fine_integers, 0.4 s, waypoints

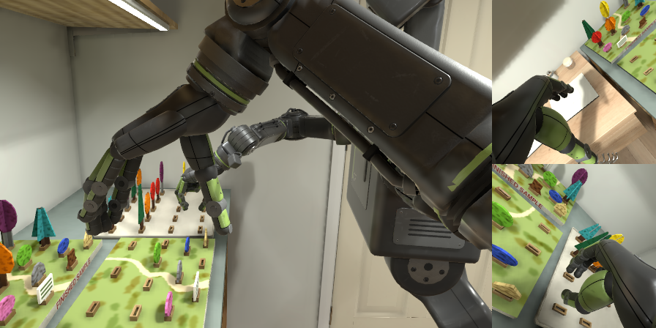R 484 -197 942, 15 -7 -99, 98 17 13, 26, tips 15 26 124, 24 68 125, 6 68 125, -10 40 66, -21 39 59. L 358 360 1141, 0 0 -100, -100 0 0, 96, tips 15 12 123, 21 -106 124, 4 -106 125, -13 -107 122, -28 -104 102. Base. Camera 239 682 1282, 12 -96 -24, -99 -13 2
48399,-19665,94225,19303,22758,671,2634,1475,2642,12413,2368,6757,12546,607,6795,12533,-1021,3992,6584,-2138,3882,5940,35842,36028,114054,22206,-22201,-14,9600,1503,1196,12309,2111,-10564,12424,398,-10617,12530,-1255,-10691,12154,-2815,-10436,10223,0,0,0

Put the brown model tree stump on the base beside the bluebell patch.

50431,-34481,94136,18953,22482,186,2624,1472,2653,12413,2389,6758,12464,591,6795,12456,-1027,3994,6590,-2103,3884,5949,35829,35961,114085,22219,-22207,-21,9600,1501,1196,12309,2112,-10564,12424,398,-10617,12530,-1257,-10692,12153,-2817,-10436,10223,0,-1,0
